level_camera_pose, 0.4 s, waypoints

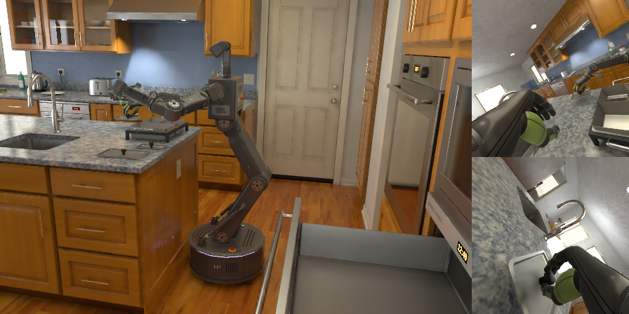R -740 480 2754, -51 85 11, -74 -37 -56, 22, tips 15 29 124, 24 63 125, 6 67 125, -9 41 57, -21 40 52. L -644 306 2234, -13 79 59, 43 59 -69, 19, tips 15 -30 124, 21 -64 125, 4 -64 125, -13 -64 121, -28 -66 109. Base. Camera 1487, 1 27 96, 100 -2 0
R315620939449585511426463444022t500500500i500500500m500500500r500500500l500500500 L339577808487579559543559431019t500500500i500500500m500500500r500500500l500500500 B500500500

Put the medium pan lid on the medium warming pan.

R327611935448585496446463425007t501512497i499494498m500494498r499503499l500501499 L339577808487579560543559431018
